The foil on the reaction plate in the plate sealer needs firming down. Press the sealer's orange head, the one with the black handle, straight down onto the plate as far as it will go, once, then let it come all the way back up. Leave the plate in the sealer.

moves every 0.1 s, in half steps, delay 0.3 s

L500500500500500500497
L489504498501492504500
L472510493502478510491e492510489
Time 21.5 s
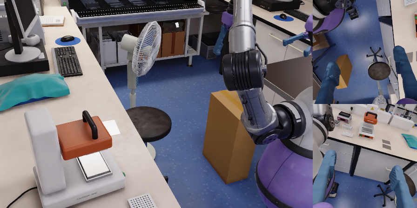C532 R641622555415538463460500592100e722671594 L566606502500600500407500463100e557589432

L453518486503464518500e481520485
L436524483507450525493e485522476
L423528482511440528500e500520465
L417528481515434528493e503522461
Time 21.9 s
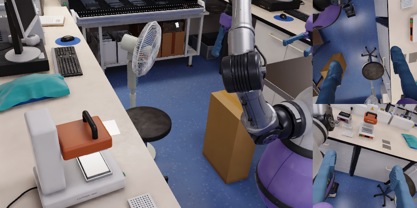C532 R642622555415538463460500592100e722671594 L560608501493600501414494449091e555591430

L413530480519432527500e497526462
L411532480524434528493
L413532480527436525500
L415532479531436523493e492536467
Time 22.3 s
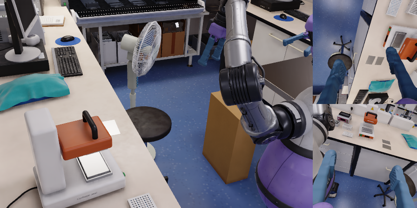C532 R642622555415538463460500592100e722671594 L542614496472596503450488414077e554596423

L415532479533436522500e478542471
L413532480534438520493
L413532480538440517500
L415532481540440517493
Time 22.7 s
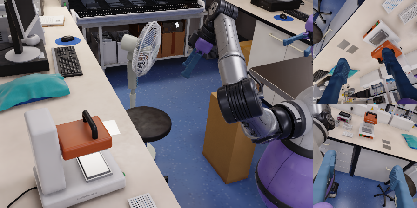C532 R642622555415538463460500592100e722671594 L523622492453588505498504400063e552604415

L415532481541442515500
L415534481543444512495
L415536481545446510500e485540483
L415536481547446510500
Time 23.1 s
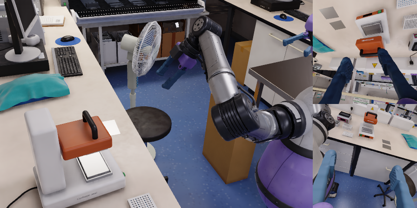C532 R642622555415538463460500592100e722671594 L504629487441580506539535415049e550611410

L415536481548446507500
L417536481548448505500
L417538483547448503500
L415540483549448503500
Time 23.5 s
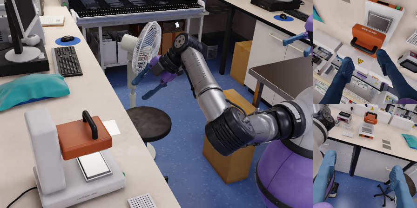C532 R641622554415538463460500592100e722671594 L485637483433574507564562454044e547619407

L422540486547452501500
L431538489543458500500
L444532494536466499500
L459526498526474499500
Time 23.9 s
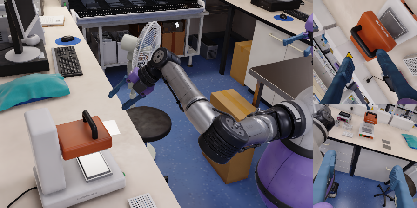C532 R641622555415538463460500592100e722671594 L467646480430571507571570505044e543624407

L477516498516484499500
L491508498506492501500
hold
hold
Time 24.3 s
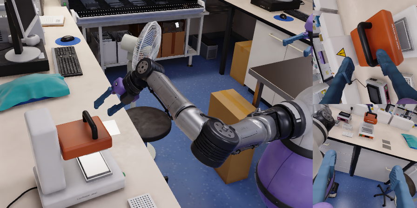C532 R641622555415538463460500592100e722671594 L458652479429570507568565533044e539628408

L498502502
L489514504
L475528509
L461540509
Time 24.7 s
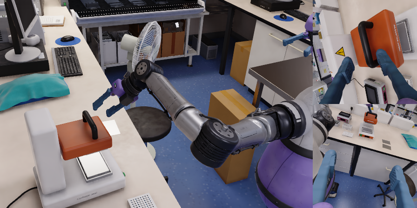C532 R641622555415538463460500592100e722671594 L458652479428570506567566534044e539628408

L455546508500502500500
L458542506
L468532504500500500484
L480522504
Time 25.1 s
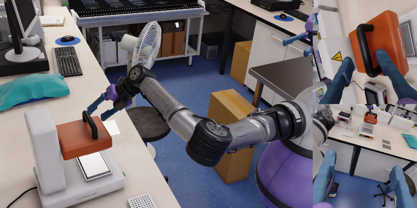C532 R641622555415538463460500592100e722671594 L449661481429570507568565534044e535630411

L488512502
L494506501
hold
hold
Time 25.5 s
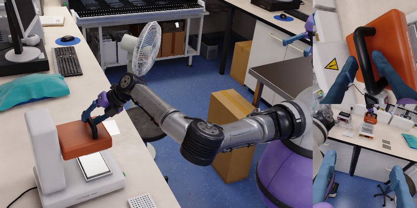C532 R642622554415538463460500592100e722671594 L445665481429570507568565534028e532631414

L500498500502500500472
hold
hold
hold
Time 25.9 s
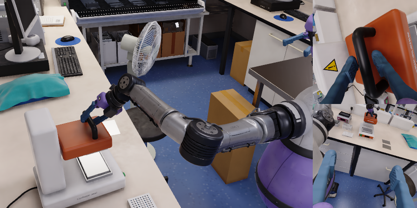C532 R642622555415538463460500592100e722671594 L445665481429570507568565534025e532632414

hold
hold
hold
L504516499
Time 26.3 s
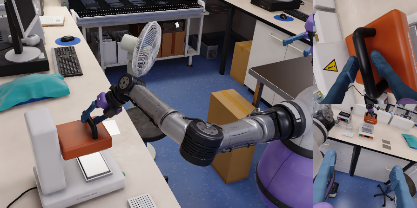C532 R641622555415538463460500592100e722671594 L444666481429570507568565534023e532632414

L504536499e500506498
L504564499e498512498
L504580499
L504584499
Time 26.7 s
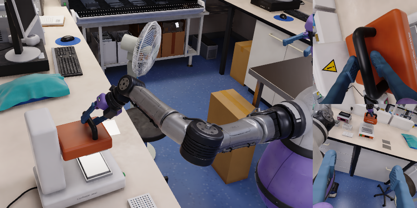C532 R642622555415538463460500592100e722671594 L444669481428569507567566534022e532632413

L504580499
L504570499
L504556499
L504544499
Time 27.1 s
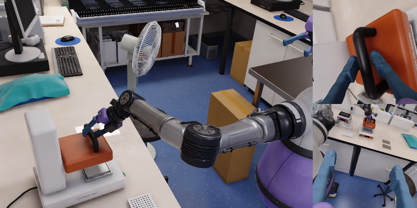C532 R642622555415538463460500592100e722671594 L444686481428569508567566535022e532634414

L504536499
L504532499
L504532499
L504532499497500496500
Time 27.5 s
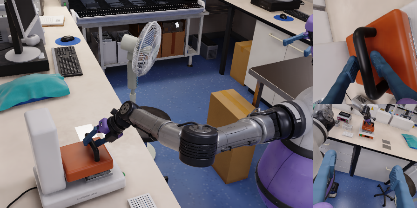C532 R642622555415538463460500592100e722671594 L444692481428569508567566535022e531635415

hold
hold
L504510499
L504484499
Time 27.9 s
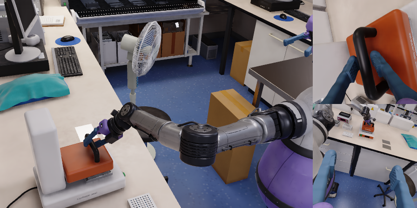C532 R642622555415538463460500592100e722671594 L444692481427568508566567535022e530635415

L504446499
L504420499e509492492
L504418499e507496493
L504426501e504496497
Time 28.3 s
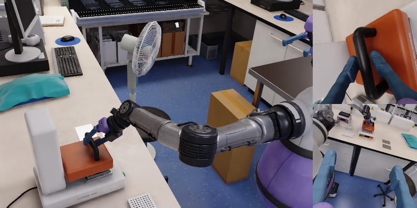C532 R641622555415538463460500592100e722671594 L444686481428569507567565535022e531634414

L504442501
L504460501500500500510
L504478501
L504490501500500502522
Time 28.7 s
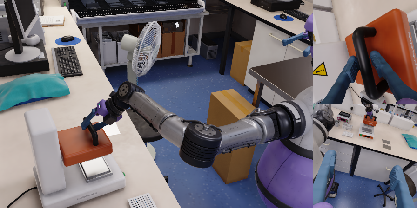C532 R641622554415538463460500592100e722671594 L444670481429570507568565534022e532633413

hold
hold
hold
L502496500
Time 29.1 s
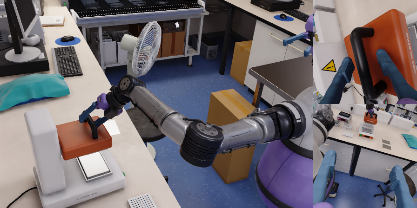C532 R642622555415538463460500592100e722671594 L445666481429570507567566534044e532632413

L514482497
L530466496500500498526
L550446495
L566432492500500500540
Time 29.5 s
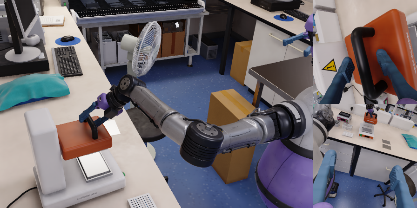C532 R641622555415538463460500592100e722671594 L447664481429570507567565534044e533632413

L572428493500500500540
L572430493500500500529e527488481
L566436494
L558444493
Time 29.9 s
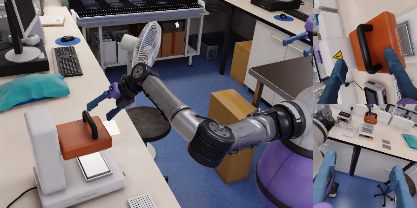C532 R642622554415538463460500592100e722671594 L459651480429570507567565534089e540628408

L546456495
L532470498
L516484499
hold
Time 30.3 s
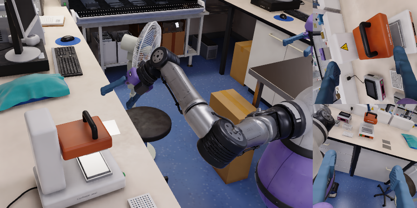C532 R642622554415538463460500592100e722671594 L472639478428569507567566534100e544625405

hold
hold
hold
hold
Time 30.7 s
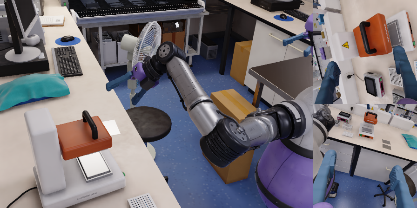C532 R641622555415538463460500592100e722671594 L474637478429570507567565534100e545624405

hold
hold
hold
hold
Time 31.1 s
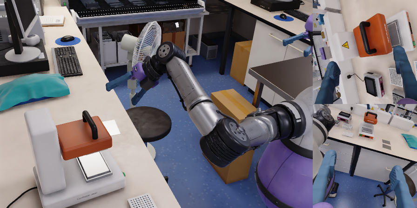C532 R641622555415538463460500592100e722671594 L474637478429570507567565534100e545624405

hold
hold
hold
hold
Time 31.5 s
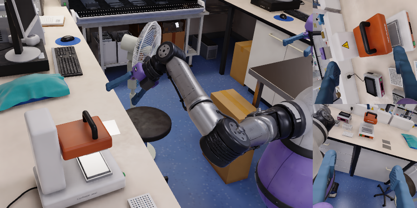C532 R641622555415538463460500592100e722671594 L474637478429570507567565534100e545624405

done
